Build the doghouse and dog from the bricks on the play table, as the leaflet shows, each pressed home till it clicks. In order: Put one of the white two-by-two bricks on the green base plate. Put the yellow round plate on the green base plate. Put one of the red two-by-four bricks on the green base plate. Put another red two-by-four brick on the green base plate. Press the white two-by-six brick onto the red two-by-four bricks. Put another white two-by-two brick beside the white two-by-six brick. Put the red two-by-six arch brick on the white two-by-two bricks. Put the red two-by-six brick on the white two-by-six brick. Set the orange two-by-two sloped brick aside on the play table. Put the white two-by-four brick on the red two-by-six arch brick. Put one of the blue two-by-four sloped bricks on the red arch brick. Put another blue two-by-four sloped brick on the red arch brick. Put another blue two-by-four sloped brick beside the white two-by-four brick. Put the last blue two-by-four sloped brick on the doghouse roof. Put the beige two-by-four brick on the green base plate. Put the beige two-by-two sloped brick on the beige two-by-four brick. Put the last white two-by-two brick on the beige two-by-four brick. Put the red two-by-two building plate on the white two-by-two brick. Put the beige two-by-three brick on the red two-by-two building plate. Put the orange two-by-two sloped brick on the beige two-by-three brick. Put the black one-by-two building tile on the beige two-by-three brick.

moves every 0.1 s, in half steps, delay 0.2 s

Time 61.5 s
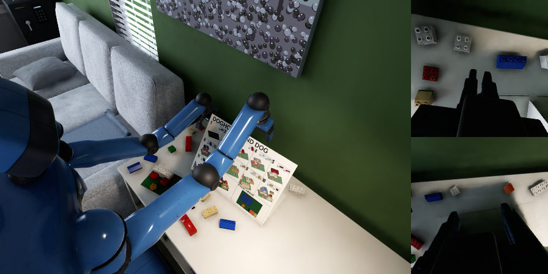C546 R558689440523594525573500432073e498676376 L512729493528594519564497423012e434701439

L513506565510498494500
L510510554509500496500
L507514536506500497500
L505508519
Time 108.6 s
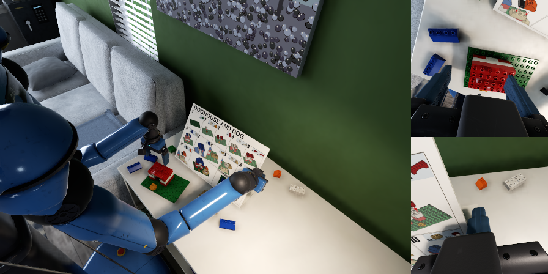C546 R556713404552564556573500432000e459675325 L442720432500600500586500450094e374679396

R520498481
R520498481
R511500488
hold
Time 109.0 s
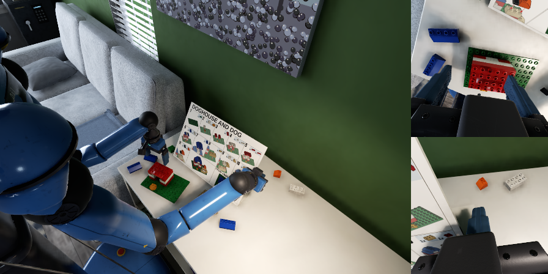C546 R559713401552564556573500432000e461675325 L442720432500600500586500450094e374679396

hold
hold
R500474500 L506478506505500491500
R500444500 L515452513511500481500
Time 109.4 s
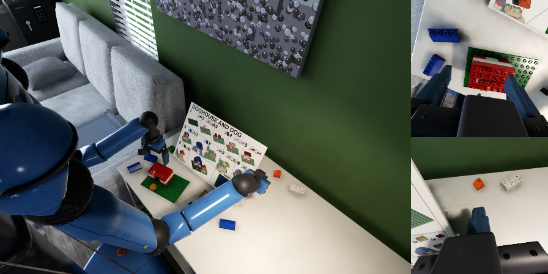C546 R559713401552564556573500432000e461675325 L442720432500600500586500450094e374679396

R500418500 L525428521517500470500
R500402500 L532410528521502464500
R500392500 L536400530525502461500
R500388500 L538396531525500461500
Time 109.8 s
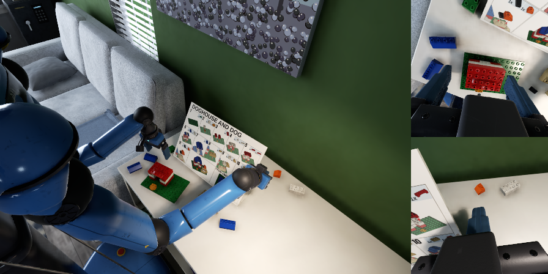C546 R559696401552564556573500432000e462674326 L448705436521597512585488449094e371679394

R501386503 L536400530522500462500
R501384503 L532408528521500464500
R500388500 L527432522518500469500
R500398500 L519458515513500477500
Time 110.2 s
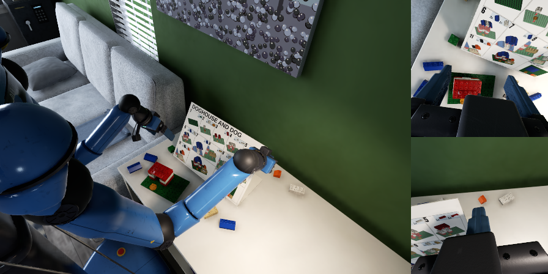C546 R559671401552564556573500432000e469671330 L455683443547584527579473445094e371679394

R502420501 L509480508507500488500
R502444501
R500472500 L502500501
L500500500
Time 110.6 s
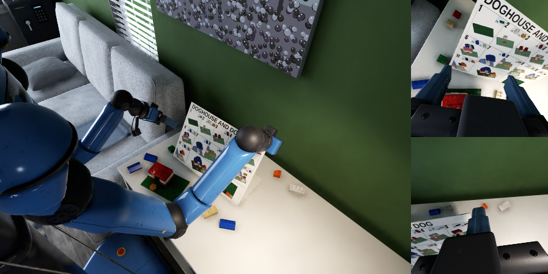C546 R559654401552564556573500432000e477666335 L458677445556576532576468444094e370680394

hold
hold
hold
hold
hold
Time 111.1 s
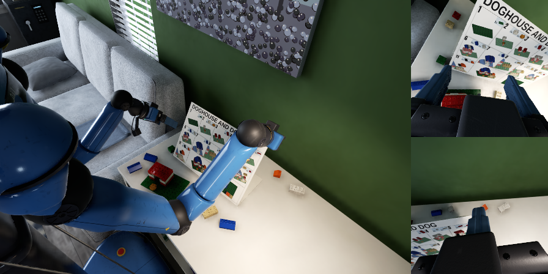C546 R559652401552564556573500432000e477666335 L458677445556576532576468443094e370680394

L500502500
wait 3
R500502500 L500502500
R500510500e500508500 L500510500e498510499
R500520500e502520501 L500520500e500522500
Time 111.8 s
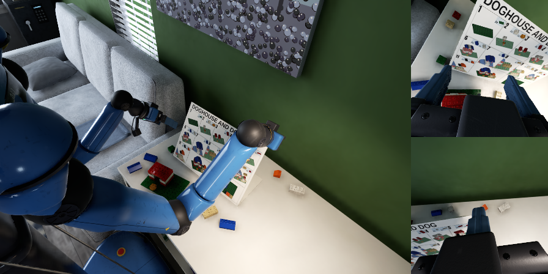C546 R559652401552564556573500432000e477666335 L458677445556576532576468443094e370680393

R500530500e502532501 L500530500e502532501
R500538500e500538500 L500538500e500538500
R500548500e497542498 L500546500e495540497
R500550500e497542498 L500548500e493540496
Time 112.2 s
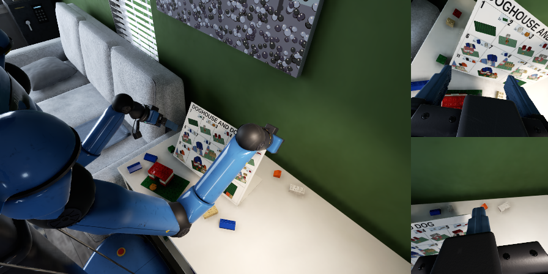C546 R559659401552564556573500432000e477673335 L458684445556576532576468444094e369686393

R498542499e498540499 L498542499e497540498
R498538499e500540500 L498538499e500540500
R500538500e502540501 L500538500e500540500
R500540500e500540500 L500540500e500540500
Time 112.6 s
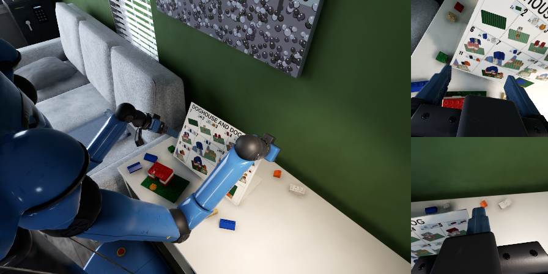C546 R559668401552564556573500432000e476682335 L458693445556576532576468443094e368695393

R500538500e502540501 L500538500e502540501
R500540500e502540501 L500538500e502540501
R500540500e500540500 L500540500e500540500
R498538499e502540501 L500538500e500540500
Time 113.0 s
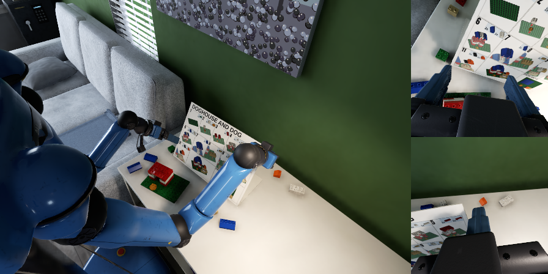C546 R559677401552564556573500432000e476691335 L458702445556576532576468443094e369704393

R498538499e502540501 L500538500e500540500
R500538500e502540501 L500538500e500540500
R500542500e500540500 L500542500e498540499
R500540500e500540500 L500540500e500540500
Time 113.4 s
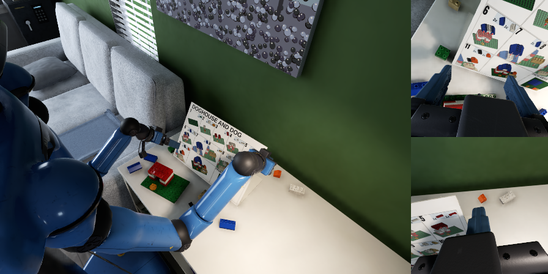C546 R559687401552564556573500432000e476700335 L458712445556576532576468443094e369713393

R501538498e502538501 L498538499e500540500
R501536498e502538501 L500536500e500540500
R500538500e500538500 L500538500e500540500
R500536500e502538501 L500536500e502540501
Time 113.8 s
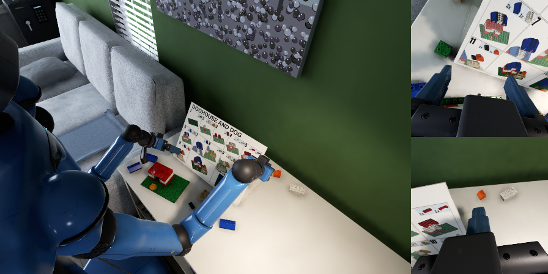C546 R559696401552564556573500432000e476709335 L458721445556576532576468443094e369722393

R498530499e505536503 L500530500e505540503
R498518499e505528503 L500520500e507530504
R500508500 Le503514502
hold
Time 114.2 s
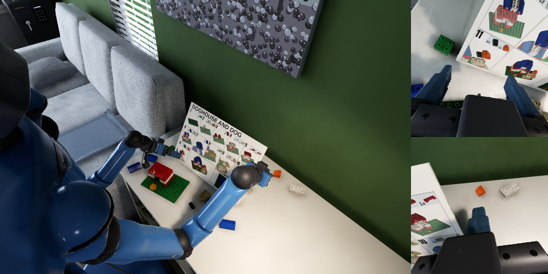C546 R559702401552564556573500432000e477717335 L458728445556576532576468443094e370730394

hold
hold
hold
R500476500
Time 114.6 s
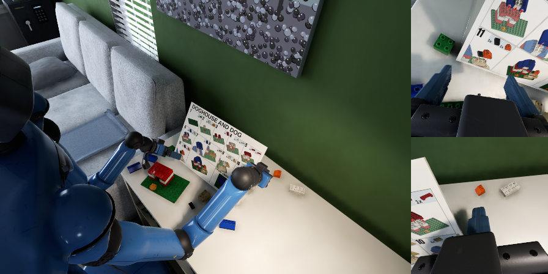C546 R559702401552564556573500432000e477717335 L458728445556576532576468443094e370730394

R501448503
R504420505
R508404509497496501500
R519400523496492502500
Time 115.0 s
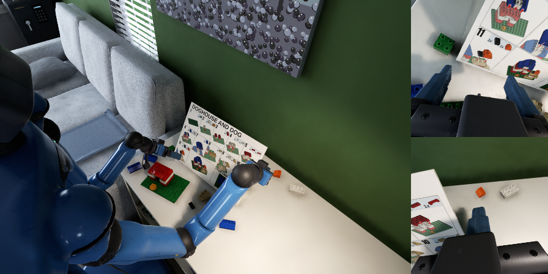C546 R559695401552564556573500432000e482712339 L458728445556576532576468443094e370730394

R535412539495488504540
R553450556494480503540
R566492570494476503540
R569524576494474503540
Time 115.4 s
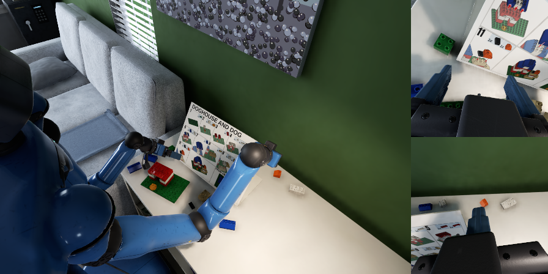C546 R566675408547567558578499438000e497696348 L458728445556576532576468444094e370730394

R566544574494472503540
R551568564496474502528
R534588549499478502500
R517604531500484500500
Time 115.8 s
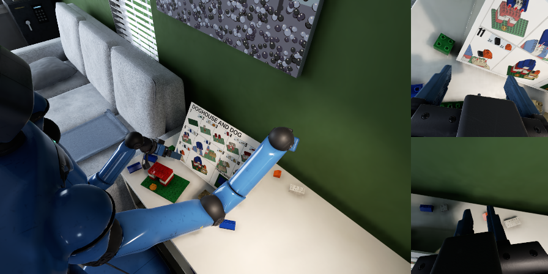C546 R581683425530572563590499457047e505682352 L458728445556576532576468444094e370730394

R505612515500492500500
R501618505500496500500
R501618503
R500612500
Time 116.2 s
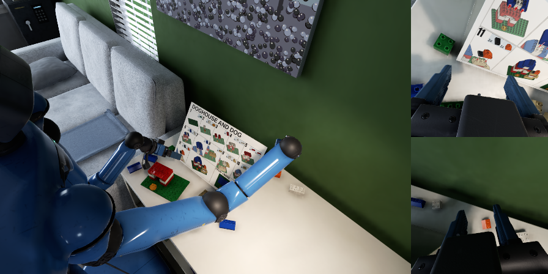C546 R584707430524572565594500465047e504684351 L458728445556576532576468443094e370730394

R498602499
R498580499
R498554499500500500500
R498526499
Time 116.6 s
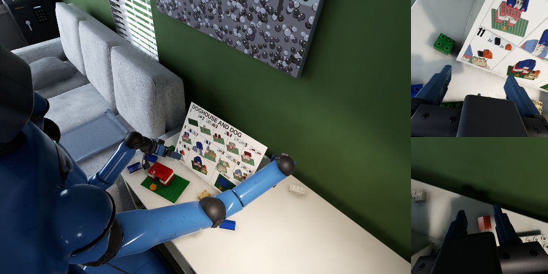C546 R584729430524572565594500465047e502688350 L458728445556576532576468443094e370730394

R500506500
hold
hold
R502518501500502500500
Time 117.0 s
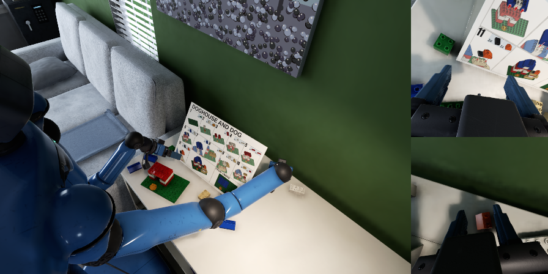C546 R584733430524572565594500466047e502688350 L458728445556576532576468443094e370730394

R504538500501504498500
R503540499
R500534500
R500520500
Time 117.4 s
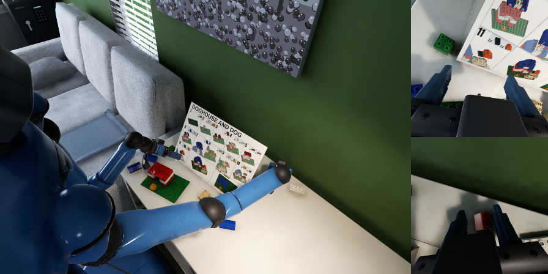C546 R585738430525572565593500464047e502688350 L458728445556576532576468443094e370730394

R498510499
hold
hold
R500500500500500500460
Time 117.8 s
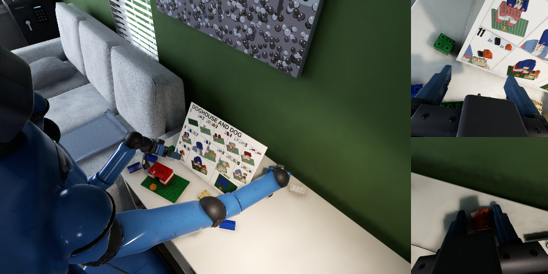C546 R585742430525572565593500464047e502687351 L458728445556576532576468443094e370730394

R500500500500500500460
R500500500500500500460
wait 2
R500500500500500500467
R500500500
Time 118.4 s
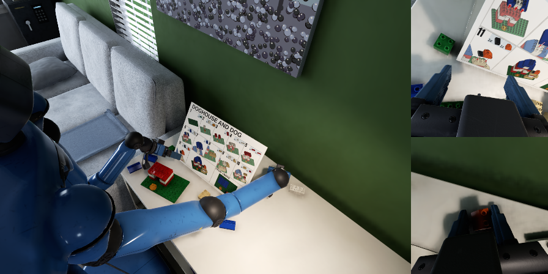C546 R585742430526572565593499464031e502687351 L458728445556576532576468443094e370730394

hold
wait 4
R497478494499502502500
R493458484499504502500
R483462465499510502500
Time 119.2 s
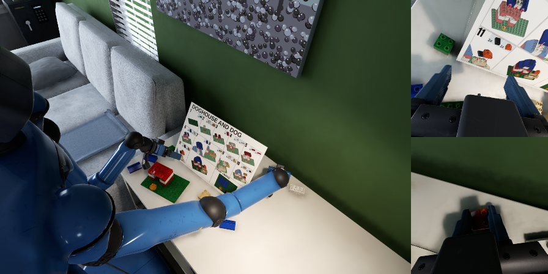C546 R584740430526572564593500463031e502689350 L458728445556576532576468444094e370730394

R472474447496514502500
R466480435496518502500
R462482418495524504500
R453486404495528504500
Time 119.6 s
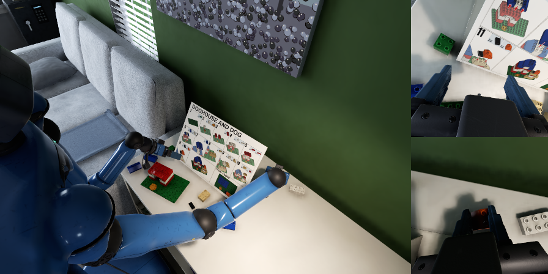C546 R579733419531574560589500454031e493703344 L458728445556576532576468443094e370730394

R450488398496528502500
R450490398496530502500
R450490398497530501500
R450490398497530501500
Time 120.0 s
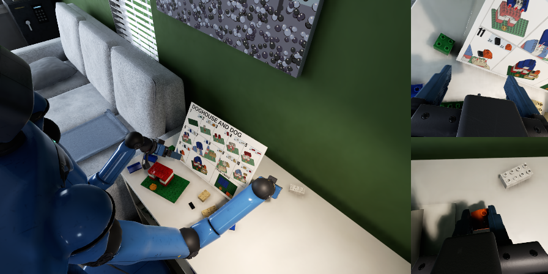C546 R568730397542576550576500435031e479717333 L458728445556576532576468443094e370730394

R450490398500530500500
R452490399501530498500
R450488398499530497500
R451490396499530497500
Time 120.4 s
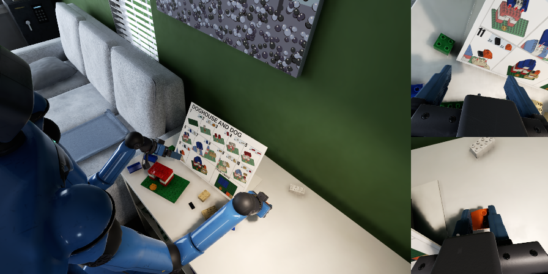C546 R555727372554576537557500418031e464725323 L458728445556576532576468443094e370730394

R450500398502530497500
R454512403503528495500
R461536415503524495500
R469556436502518497500
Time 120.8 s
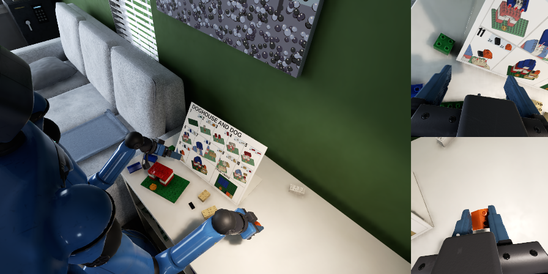C546 R544728350563573526539500408031e447730314 L458728445556576532576468443094e370730394

R483558465502510497500
R494548487501504498500
R499532497
R500518500
